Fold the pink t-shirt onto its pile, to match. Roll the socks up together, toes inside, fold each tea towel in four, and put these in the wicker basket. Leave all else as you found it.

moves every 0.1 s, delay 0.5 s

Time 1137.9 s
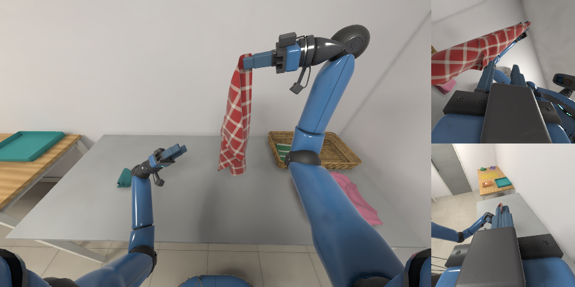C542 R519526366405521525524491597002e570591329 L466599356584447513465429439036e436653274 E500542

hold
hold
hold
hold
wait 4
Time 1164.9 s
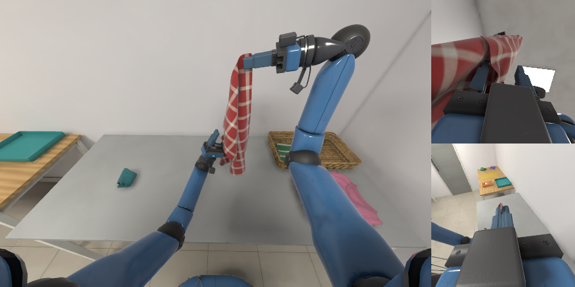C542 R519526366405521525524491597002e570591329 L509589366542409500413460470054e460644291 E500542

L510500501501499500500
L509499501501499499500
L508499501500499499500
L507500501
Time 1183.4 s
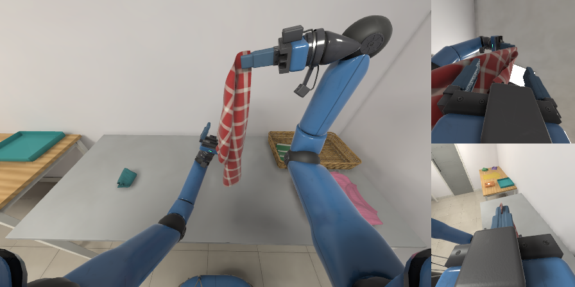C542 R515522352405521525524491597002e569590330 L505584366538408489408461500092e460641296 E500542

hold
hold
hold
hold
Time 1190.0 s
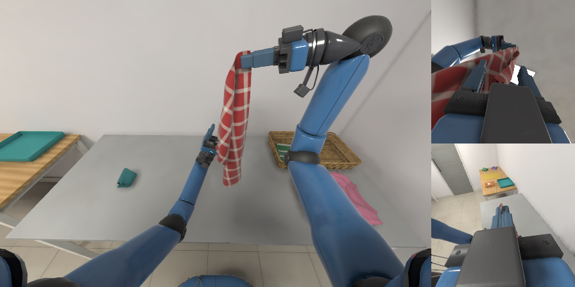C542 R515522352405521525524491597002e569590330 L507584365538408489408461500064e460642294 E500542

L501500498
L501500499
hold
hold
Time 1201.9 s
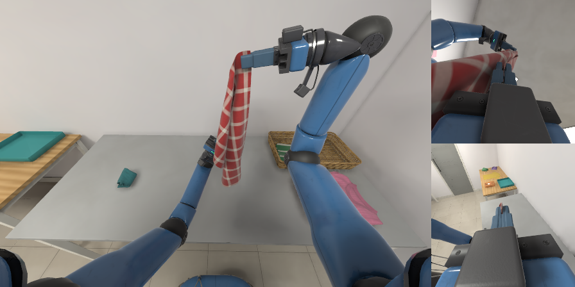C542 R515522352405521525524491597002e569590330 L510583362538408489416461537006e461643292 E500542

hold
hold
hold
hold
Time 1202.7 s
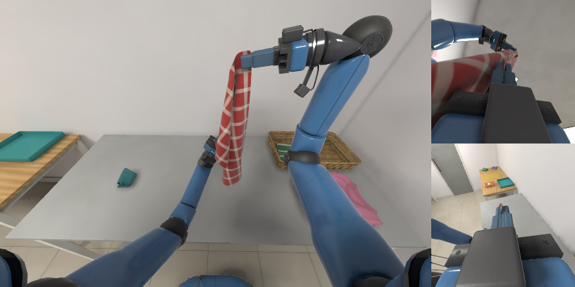C542 R515522352405521525524491597002e569590330 L510583362539408489416460537006e461643292 E500542

hold
hold
hold
hold
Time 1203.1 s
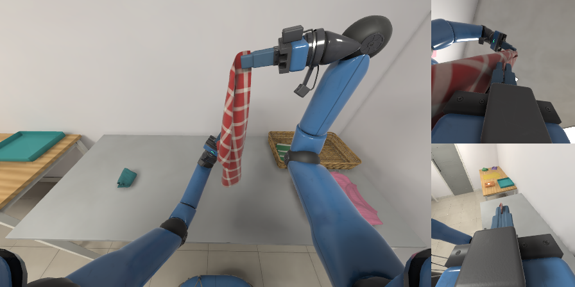C542 R515522352405521525524491597002e569590330 L510583362539408489416460537006e461643293 E500542

hold
hold
hold
hold
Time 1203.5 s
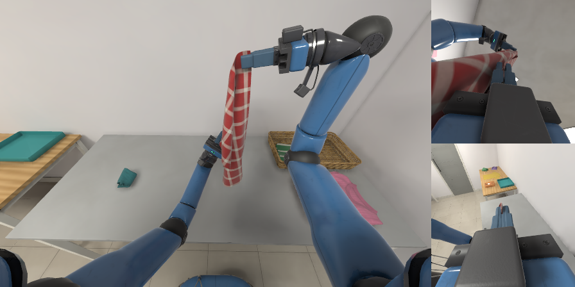C542 R515522352405521525524491597002e569590330 L510583362539408489416460537006e461643293 E500542

hold
hold
hold
hold
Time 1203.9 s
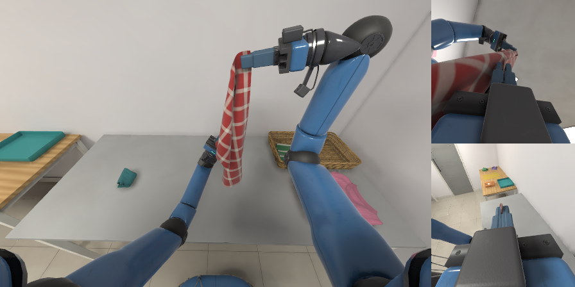C542 R515523352405521525524491597002e569590330 L510583362538408489416460537006e461643292 E500542

hold
L500500499
hold
hold
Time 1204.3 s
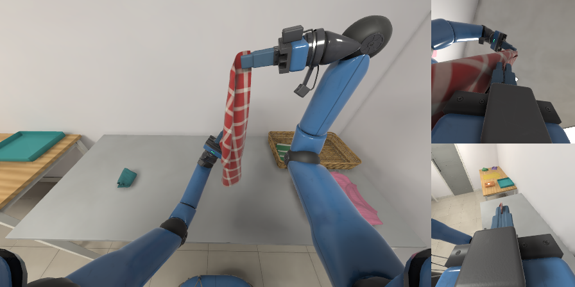C542 R515522352405521525524491597002e569590330 L510583362539408489416460537006e461643293 E500542

hold
hold
hold
hold
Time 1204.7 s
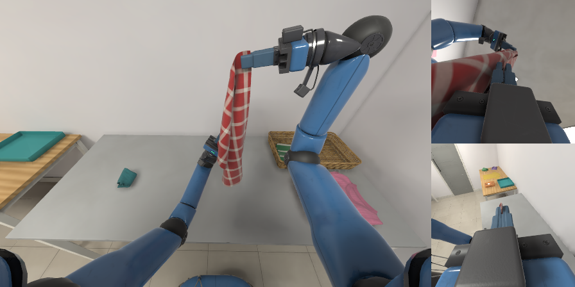C542 R515522352405521525524491597002e569590330 L510583362539408489416460537006e461643293 E500542

hold
hold
hold
hold
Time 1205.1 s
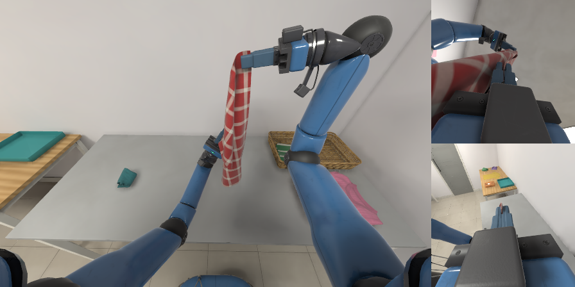C542 R515522352405521525524491597002e569590330 L510583362538408489416461537006e461643292 E500542

hold
hold
hold
L499500500500498500500
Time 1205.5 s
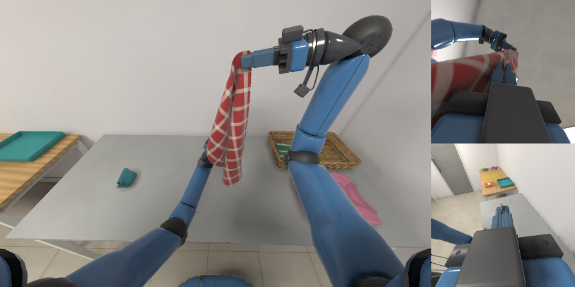C542 R515522352405521525524491597002e569590330 L510583362539408489416460537006e461643292 E500542

R501500500 L497500501501496501500
R503500501 L495499501502495503500
R504501502499500500500 L494499501502493504500
R505501502 L493500502503490505500
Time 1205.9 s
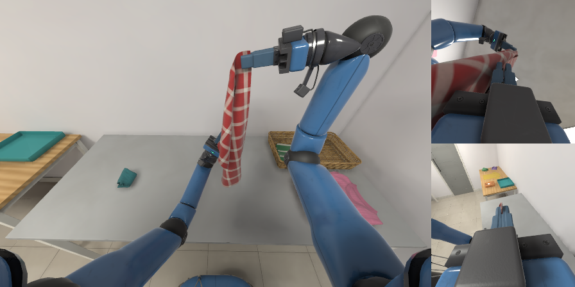C542 R515522352405521525524491597002e569590330 L510583362539408489416460537006e461643292 E500542

R505501502499500500500 L492500502504489505500
R505502503 L490499503504488505500
R505502504499501500500 L490499503503488505500
R505502504498501499500 L491499503504488505500
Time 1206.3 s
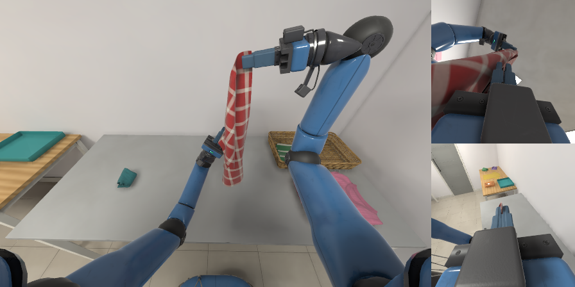C542 R516523353405521525524492597002e570590330 L508583362543410490415456529006e459644292 E500542

R505503503 L491499504504488506500
R505503503499500500500 L491499504504489506500
R505503504499500500500 L491499503505490506500
R505503504499501500500 L492500503506490507500
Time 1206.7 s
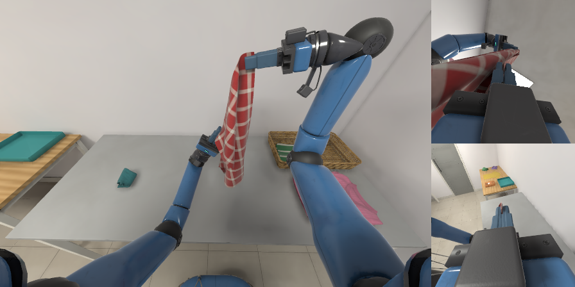C542 R519524355406522525524494597002e572590329 L504582364552415494415447509006e456645290 E500542

R505503504499501499500 L492499504506490508500
R504503505 L492499504505490507500
R505504505499501500500 L492499504505490507500
R505505505499501500500 L492499504506490507500
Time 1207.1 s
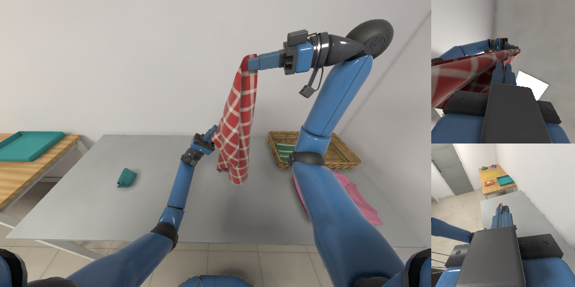C542 R520525356406523525524495597002e573591329 L500582365560420498420441493006e452646290 E500542

R505505505499501499500 L492497504505490507500
R504505505 L492498504505490507500
R504505505499500500500 L492499505506490507500
R504505505498501500500 L492498505506490507500
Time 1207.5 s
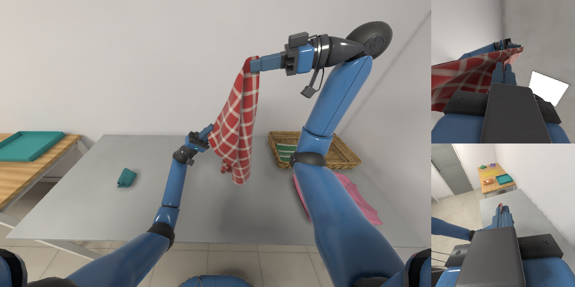C542 R523527359406524526526497597002e574591328 L496582367569428501431433474006e449646290 E500542

R504506506 L492498505506490508500
R504506506499501499500 L492499505506491508500
R505506506 L492498505506492509500
R504506506499501499500 L493498504507493509500
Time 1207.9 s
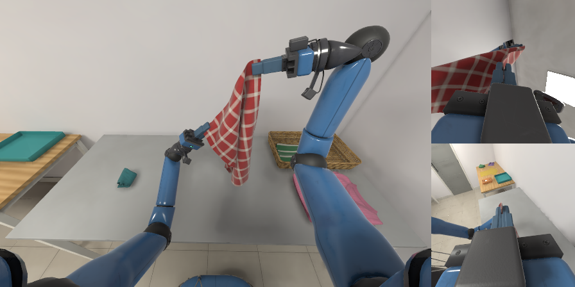C542 R525530361407525526526498596002e575593328 L493581370576435506443429458006e446646290 E500542

R504506506498501500500 L492498504507493509500
R504506506498501500500 L492497505507494509500
R504507506498501500500 L492497505507493510500
R504508507498501499500 L493497505507493510500
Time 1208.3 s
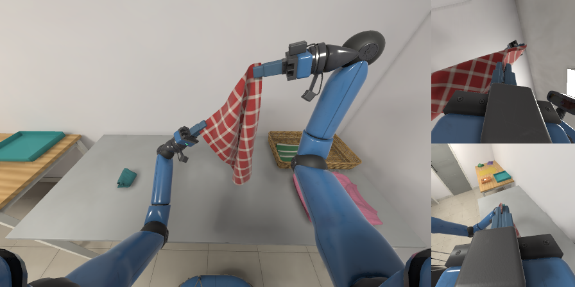C542 R526532363407526527528500596002e575594327 L489581372582444511457427446006e443645292 E500542

R504508507 L493497506506493509500
R504508507499501500500 L493496506507493509500
R503509507498501500500 L492497506507494510500
R503509508498501500500 L492496506506494510500
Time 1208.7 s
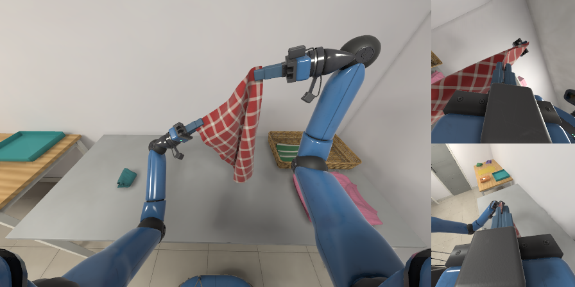C542 R528535366408527527529503596002e576595327 L486580374588454514474429435006e440643295 E500542

R503510509498502500500 L492497507506495510500
R503511510497502500500 L492496507506496511500
R504512510496502500500 L491495507506497512500
R503513511496502500500 L491495508506497512500
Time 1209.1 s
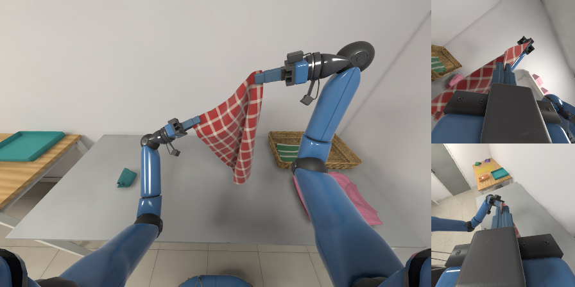C542 R530539370408528528530505595002e576597326 L483579377592466519491434426006e437641298 E500542

R503514511497503501500 L491495509506497512500
R503515512497503501500 L491495509506497512500
R503516513497502500500 L492494509505497512500
R502517513496502500500 L493494510505497513500
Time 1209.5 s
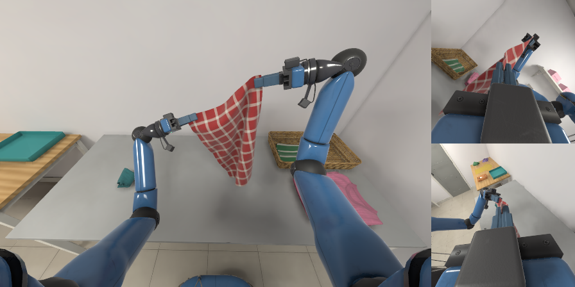C542 R531544374409530529532509594002e576599325 L479577380595479523506441420006e434636303 E500542

R501517513496502501500 L493494511505498513500
R500518515496503502500 L493494511504499513500
R499519516496503502500 L493493511503499513500
R499520516496502502500 L493493512503499512500
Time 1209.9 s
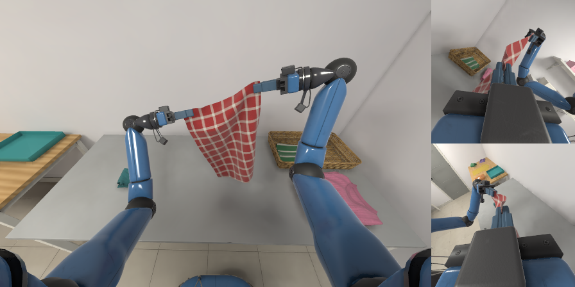C542 R533551380410530530536514592002e575603324 L475575384597495526520450415006e431630309 E500542

R499520515496502502500 L494493511503500512500
R499518513497502502500 L496494510503500511500
R499515511497502501500 L497494508502500509500
R500511509 L498496506501499507500
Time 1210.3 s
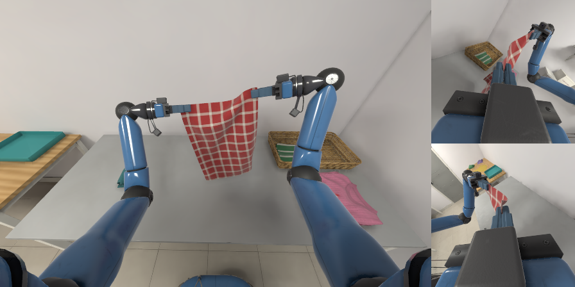C542 R533559386410530532538520590002e574606323 L472572389595512528530461413006e429621316 E500542

R500506505499501501500 L499497504500498504500
R500503502 L499499502
L499499500500499501500
hold
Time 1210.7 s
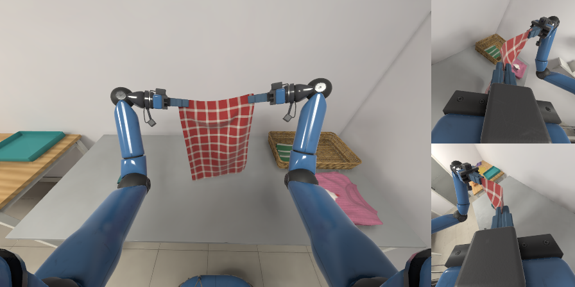C542 R532567392410530532540526588002e572610321 L470570394593526528535471411006e428611322 E500542

hold
hold
R500499499
hold
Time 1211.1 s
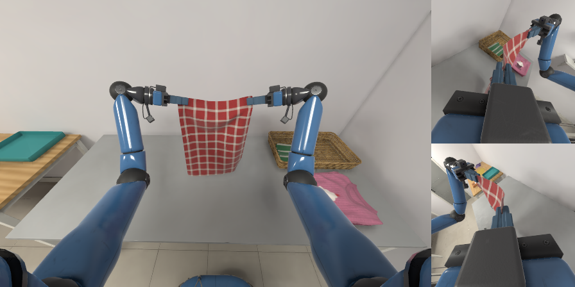C542 R532569394410529533541527587002e572610321 L470569395591529528537472411006e428609323 E500542

hold
hold
hold
hold
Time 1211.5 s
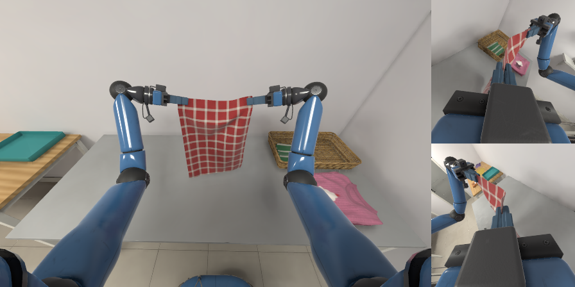C542 R532569394410529533541527587002e572610321 L470569395591529528536472411006e428609323 E500542

hold
hold
hold
hold
